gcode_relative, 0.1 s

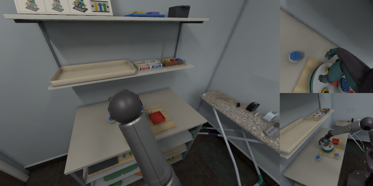R 668 25 150, 0 0 -100, 99 -14 0, 68, tips 15 5 124, 24 88 125, 6 88 125, -10 40 66, -22 39 59. Base. Camera 26 124 741, 77 -29 -57, -35 -94 0

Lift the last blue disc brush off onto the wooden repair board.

G91 G1 X-5.7 Y-22.0 Z2.4 A0.0 B0.0 C0.0 S68.0
